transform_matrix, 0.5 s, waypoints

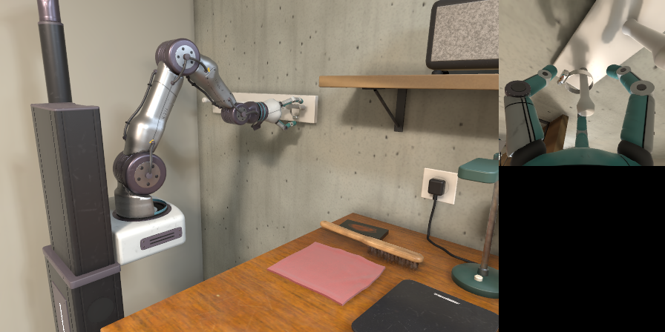R 580 -42 315, 100 -8 -1, 2 17 98, 73, tips 0 -43 123, 37 21 123, -37 21 123. Camera -317 -805 410, 66 71 -24, 73 -68 0
matrix: 0.081 0.020 0.996 0.580 0.982 0.172 -0.084 -0.042 -0.173 0.985 -0.005 0.315; gripper: 0.073; thumb: 0.000 -0.043 0.123; index: 0.037 0.021 0.123; middle: -0.037 0.021 0.123

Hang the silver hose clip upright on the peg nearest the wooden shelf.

matrix: 0.088 0.021 0.996 0.534 0.981 0.172 -0.090 -0.042 -0.173 0.985 -0.006 0.320; index: 0.038 0.022 0.123; middle: -0.038 0.022 0.123
